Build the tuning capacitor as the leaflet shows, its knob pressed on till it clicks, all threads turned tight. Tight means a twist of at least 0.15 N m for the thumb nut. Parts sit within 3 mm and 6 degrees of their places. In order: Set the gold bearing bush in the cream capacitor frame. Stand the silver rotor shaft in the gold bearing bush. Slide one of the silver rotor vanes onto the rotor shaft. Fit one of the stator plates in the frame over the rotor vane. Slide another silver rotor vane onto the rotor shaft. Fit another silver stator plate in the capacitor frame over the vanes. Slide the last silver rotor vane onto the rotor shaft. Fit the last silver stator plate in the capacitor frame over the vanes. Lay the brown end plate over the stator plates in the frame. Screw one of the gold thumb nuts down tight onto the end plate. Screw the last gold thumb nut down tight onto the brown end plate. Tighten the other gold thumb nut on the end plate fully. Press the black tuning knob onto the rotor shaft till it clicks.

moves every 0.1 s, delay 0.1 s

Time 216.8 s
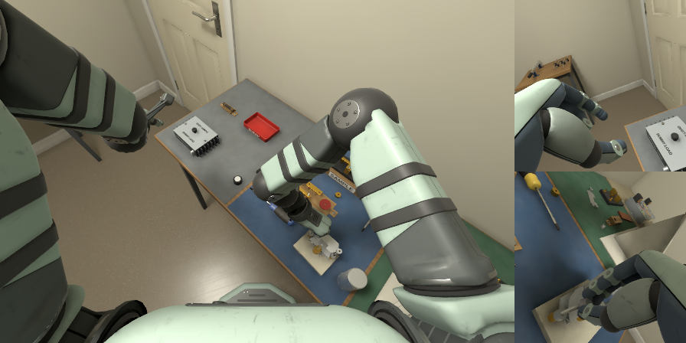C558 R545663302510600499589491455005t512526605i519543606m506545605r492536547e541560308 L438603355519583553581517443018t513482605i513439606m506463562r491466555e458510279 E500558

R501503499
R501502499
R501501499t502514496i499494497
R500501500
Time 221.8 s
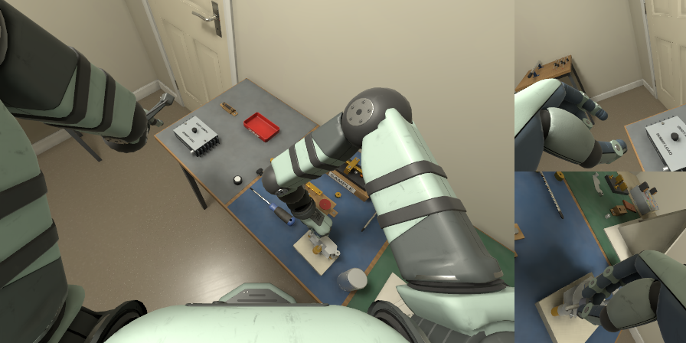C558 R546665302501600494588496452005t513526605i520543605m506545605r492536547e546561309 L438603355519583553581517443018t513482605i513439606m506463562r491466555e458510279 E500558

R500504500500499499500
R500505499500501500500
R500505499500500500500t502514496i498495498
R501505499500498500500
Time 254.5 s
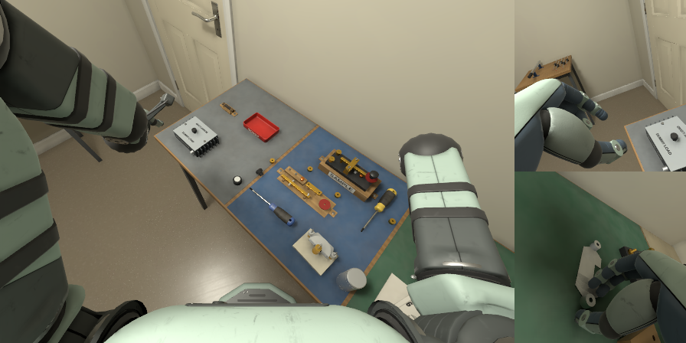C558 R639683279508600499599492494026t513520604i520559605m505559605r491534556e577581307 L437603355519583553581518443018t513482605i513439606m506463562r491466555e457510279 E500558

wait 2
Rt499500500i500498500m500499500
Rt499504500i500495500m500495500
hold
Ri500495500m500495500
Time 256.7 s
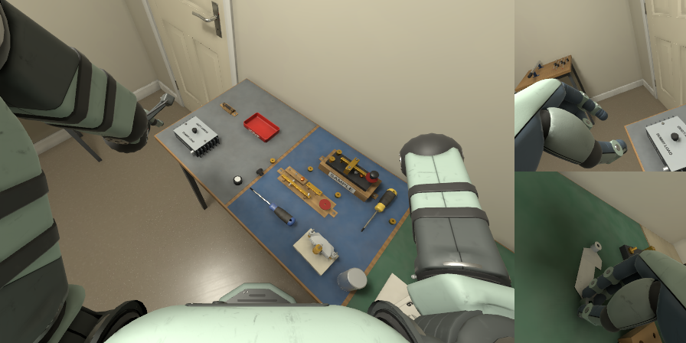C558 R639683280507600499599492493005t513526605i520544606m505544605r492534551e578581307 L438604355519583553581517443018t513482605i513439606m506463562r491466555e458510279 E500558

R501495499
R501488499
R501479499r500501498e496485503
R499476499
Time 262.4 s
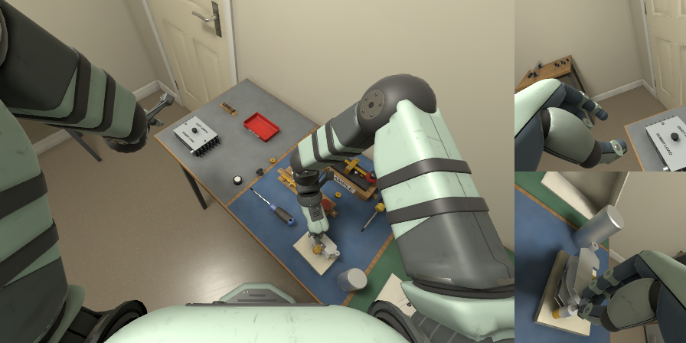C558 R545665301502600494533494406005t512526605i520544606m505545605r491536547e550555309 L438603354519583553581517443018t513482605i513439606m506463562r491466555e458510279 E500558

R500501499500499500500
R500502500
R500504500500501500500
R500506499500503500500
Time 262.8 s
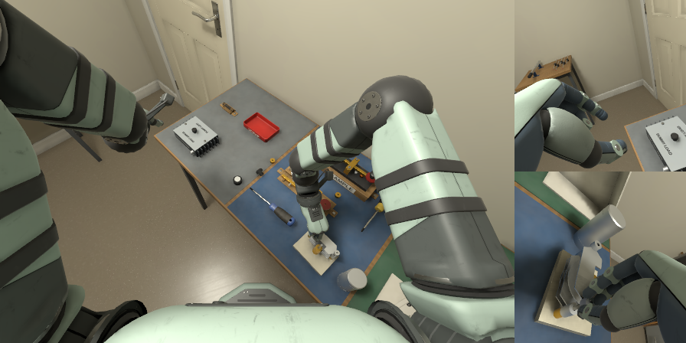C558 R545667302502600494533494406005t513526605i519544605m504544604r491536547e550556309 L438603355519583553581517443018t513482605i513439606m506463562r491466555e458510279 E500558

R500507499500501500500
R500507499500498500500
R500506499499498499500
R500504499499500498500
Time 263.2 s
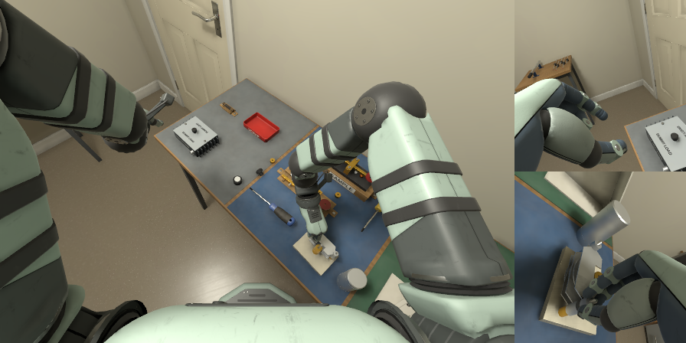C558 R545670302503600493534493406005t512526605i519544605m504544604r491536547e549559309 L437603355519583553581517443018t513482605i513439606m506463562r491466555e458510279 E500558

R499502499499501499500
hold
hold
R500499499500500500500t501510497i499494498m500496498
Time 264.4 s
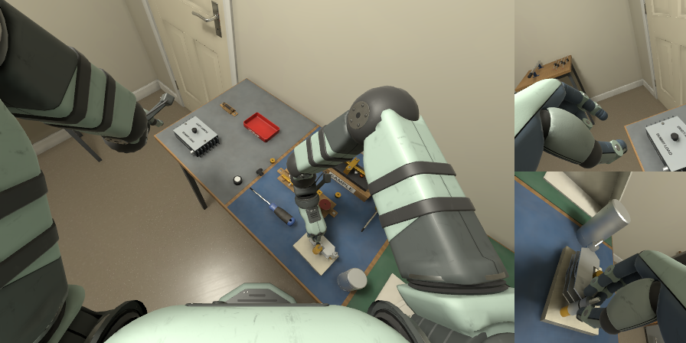C558 R545670302504600492533491406014t512522605i519549605m504549605r492535548e548560309 L438603355519583553581517443018t513482605i513439606m506463562r491466555e458510279 E500558

Rt500498500i500509500r500498505
Rt500501500m501504500r500499505
Rr500500504
R500498499i500499500r500500503
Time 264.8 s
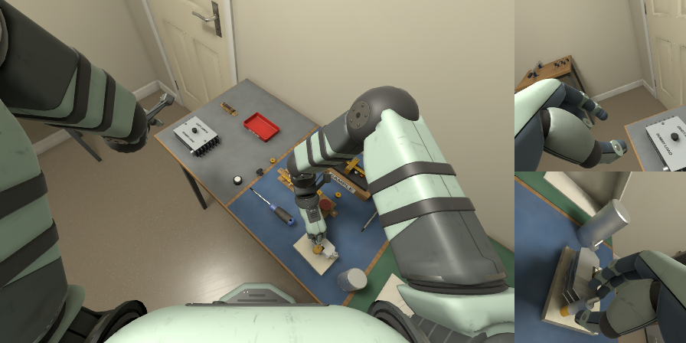C558 R545670302504600492533491406024t512521605i519558605m505557605r492534554e548560309 L438603355519583553581517443018t513482605i513439606m506463562r491466555e458510279 E500558

R500491500
R500483500
R500475500
R500473500
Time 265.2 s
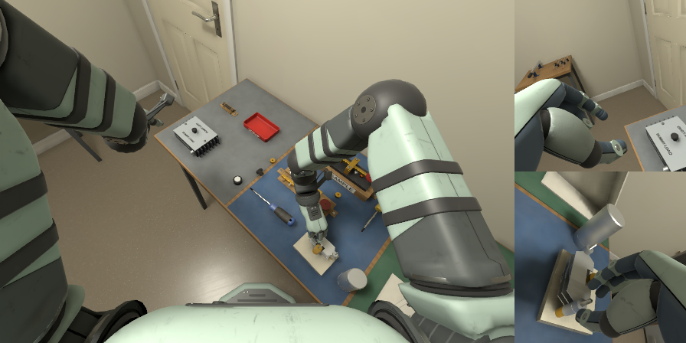C558 R545664302504600492533491406023t512521604i519557605m505557605r492534555e549555308 L438603354519583553581517443018t513482605i513439606m506463562r491466555e458510279 E500558

R500481500
hold
R500499499m500500501
hold
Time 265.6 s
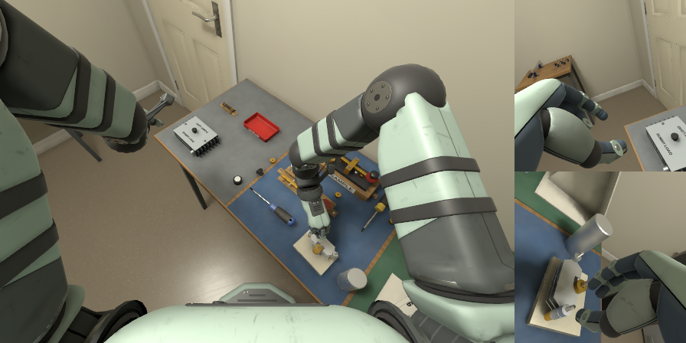C558 R545659302504600492533491406023t512521604i519557605m505557605r492534555e550551308 L438603355519583553581517443018t513482605i513439606m506463562r491466555e458510279 E500558

hold
hold
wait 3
R509495502502493499500
R518490505504485498500
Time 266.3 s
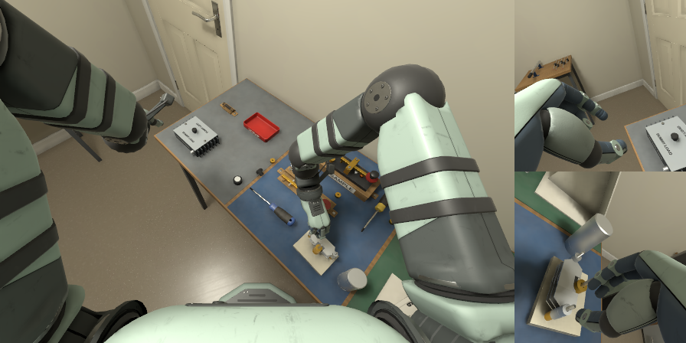C558 R545659302504600492533491406023t512521604i519557605m505557606r492534555e549550307 L438603355519583553581517443018t513482605i513439606m506463562r491466555e458510279 E500558

R522487506505481498500
R521488505505481498500
R522489506505481498500
R522489506505481499500
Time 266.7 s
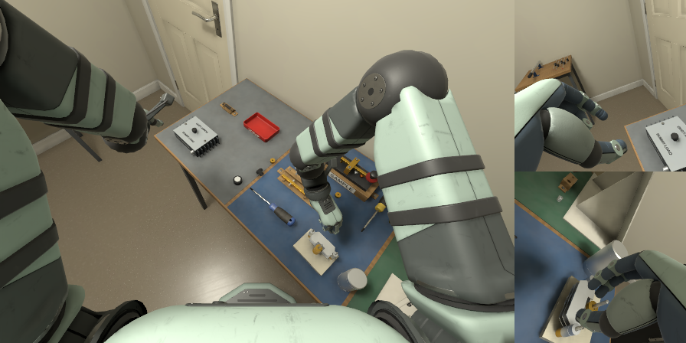C558 R554655306507600501557496418023t512521604i519557605m505557606r492534555e543542304 L438603355519583553581517443018t513482605i513439606m506463562r491466555e458510279 E500558

R523490506505481499500e488486491
R523490506505481499500e490489492
R522491506505481498500e499490495
R522491506505482498500e506492497
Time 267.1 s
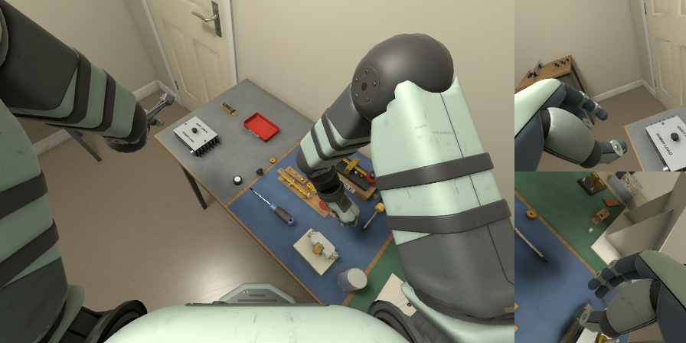C558 R563651309507599510577501436023t512521604i519557605m505557606r492534555e541537301 L438603355519583553581517443018t513482605i513439606m506463562r491466555e458510279 E500558

R523492506504481499500
R524492506504481499500
R523493506505481499500
R523493506505481500500
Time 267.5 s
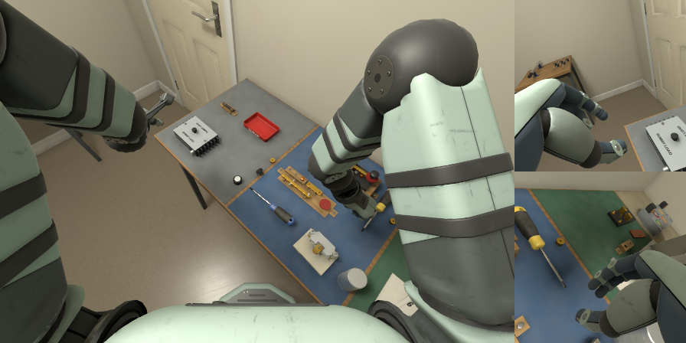C558 R572647312505598517591503459023t512521604i519557605m505557606r492534555e542533299 L437603355519583553581517443018t513482605i513439606m506463562r491466555e458510278 E500558

R523494505505482500500
R524494505505481500500
R524495505505481499500
R524495504505481499500
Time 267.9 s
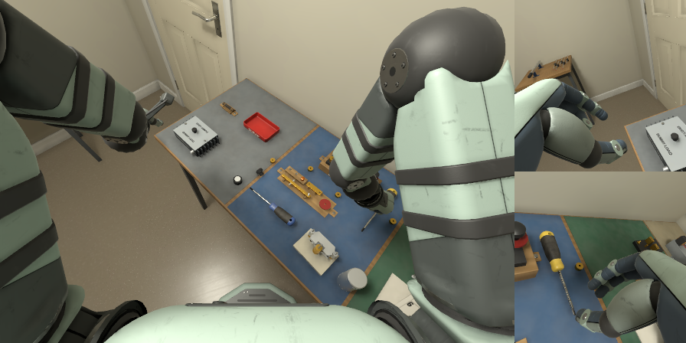C558 R582645315499597525599505486023t512521604i519557605m505557606r492534555e547531299 L438603355519583553581517443018t513482605i513439606m506463562r491466555e458510279 E500558

R524496503505482500500
R525496503505482500500
R525497503505481501500
R525498502505480501500
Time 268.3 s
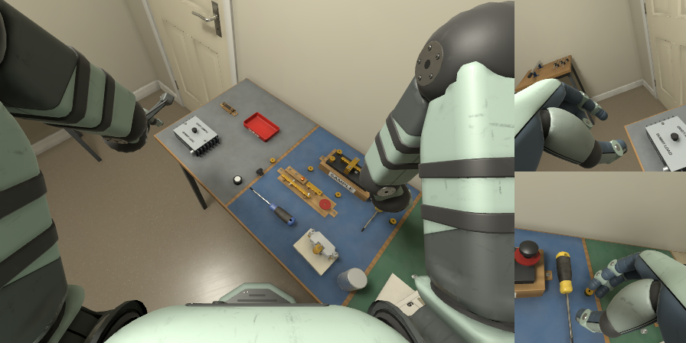C558 R592643317492595530599505513023t512521604i519557605m505557606r492534555e560530298 L438603355519583553581517443018t513482605i513439606m506463562r491466555e458510279 E500558

R524498500505481501500
R525499498505481501500
R524500495505481501500
R523501493505481500500
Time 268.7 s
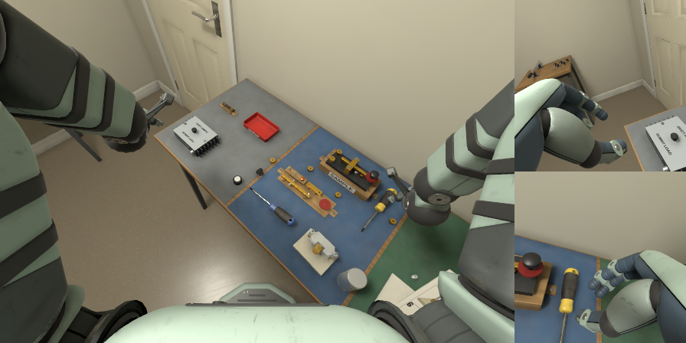C558 R601643317481593533592505539023t512521604i519557605m505557606r492534555e589529288 L437603355519583553581517443018t513482605i513439606m506463562r491466555e458510278 E500558

R521503491505481501500
R519504490505481501500
R517505488506480502500
R515505486506480502500
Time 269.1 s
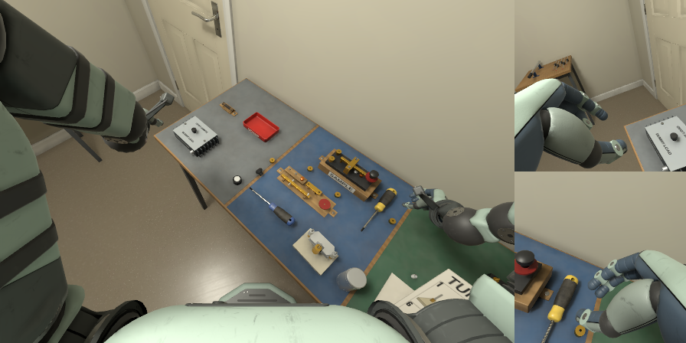C558 R610645314471590533579503561023t512521604i519557605m505557606r492534555e610535272 L437603355519583553581518443018t513482605i513439606m506463562r491466555e457510279 E500558

R513506484506480502500
R511507483505481502500
R510508482505481502500
R510508482505481503500
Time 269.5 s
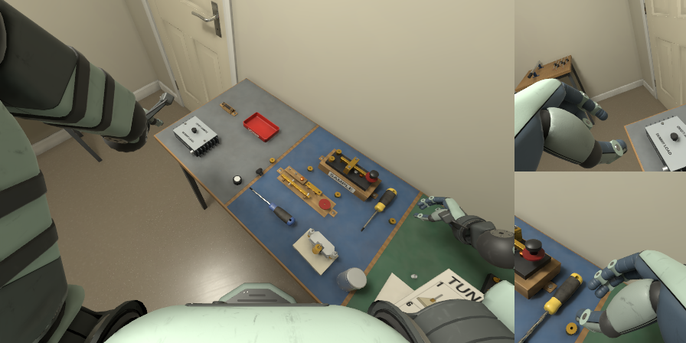C558 R615648308459586530559500581023t512521604i519557605m505557606r492534555e619544263 L437603355519583553581518443018t513482605i513439606m506463562r491466555e457510279 E500558

R509508482505481504500
R507508482504482504500
R503505488503488502500
R500501494
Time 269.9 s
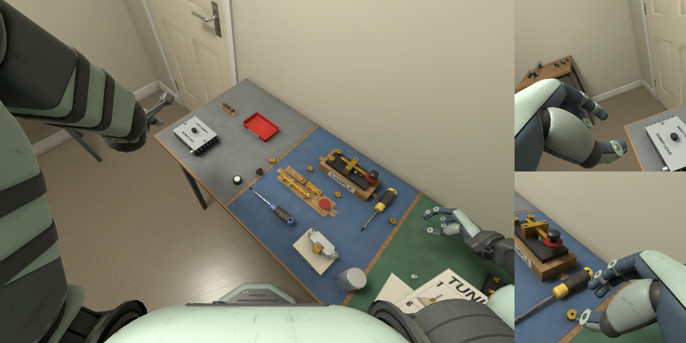C558 R619651301447582523536497593023t512521604i519557605m505557606r492534555e624553258 L437603355519583553581518443018t513482605i513439606m506463562r491466555e457510279 E500558

hold
hold
hold
hold
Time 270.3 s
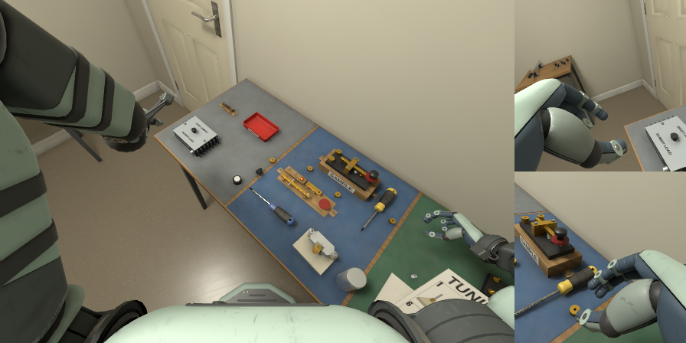C558 R619651300447582523534496594023t512521604i519557605m505557606r492534555e624553257 L437603355519583553581517443018t513482605i513439606m506463562r491466555e457510279 E500558

hold
R499499500
hold
hold
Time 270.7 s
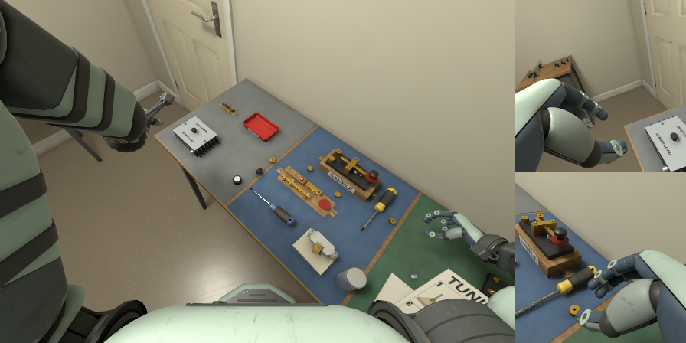C558 R618651300447582523534496594023t512521604i519557605m505557606r492534555e624553258 L437603355519583553581518443018t513482605i513439606m506463562r491466555e457510279 E500558

hold
hold
B498498500
B490491500
B479482500
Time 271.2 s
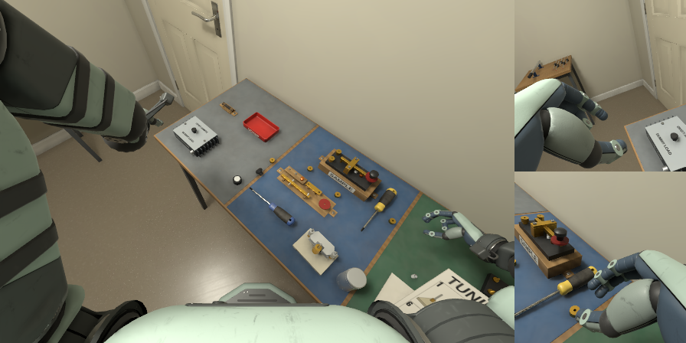C558 R619651300447582523535496594023t512521604i519557605m505557606r492534555e625553256 L437603355519583553581517443018t513482605i513439606m506463562r491466555e458510278 E500558

B467472500
R503499494 B459465500
B454460500
B454460499
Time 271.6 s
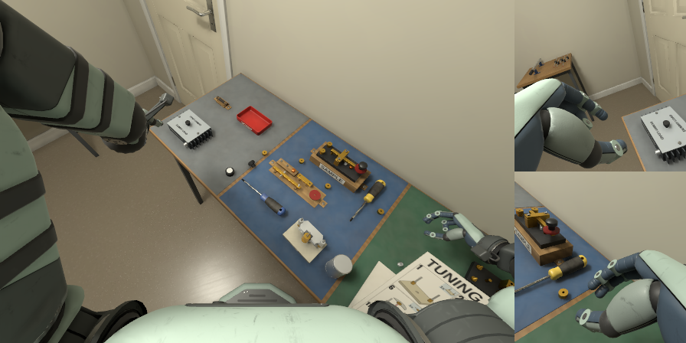C558 R619651299447582523535496594023t512521604i519557605m505557606r492534555e627553254 L438603354519583553581517443018t513482605i513439606m506463562r491466555e460510275 E500558

B457463499
B464469500
B475478501
B486488500
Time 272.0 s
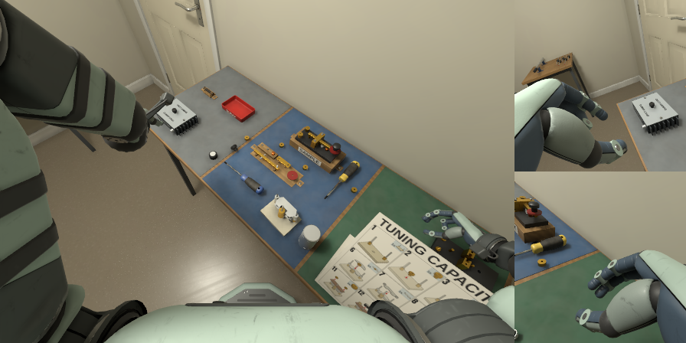C558 R618652301447581523535496594023t512521604i519557605m505557606r492534555e623553258 L436603356519583553581518444018t513482605i513439606m506463562r491466555e456511280 E500558

hold
hold
hold
hold
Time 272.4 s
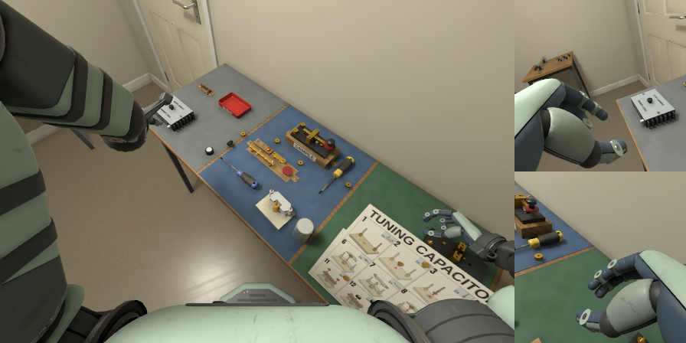C558 R618651301447582523534496594023t512521604i519557605m505557606r492534555e624552258 L437603355519583553581517444018t513482605i513439606m506463562r491466555e457510279 E500558

hold
hold
hold
hold
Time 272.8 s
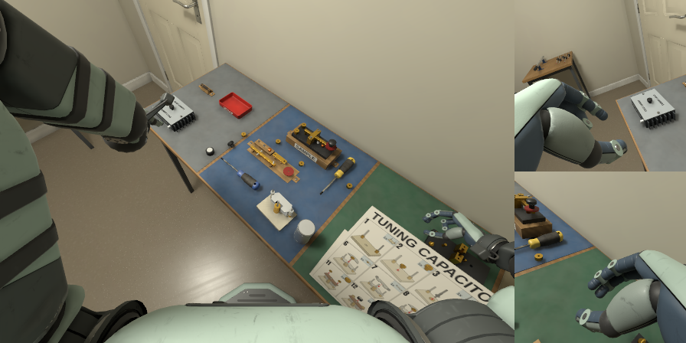C558 R618651300447582523535496594023t512521604i519557605m505557606r492534555e624553258 L437603355519583553580518443018t513482605i513439606m506463562r491466555e457510279 E500558

hold
hold
R502500495499492498500t500498500i500502500m500501500
R506501490499485496500t500495500i500505500m500505500
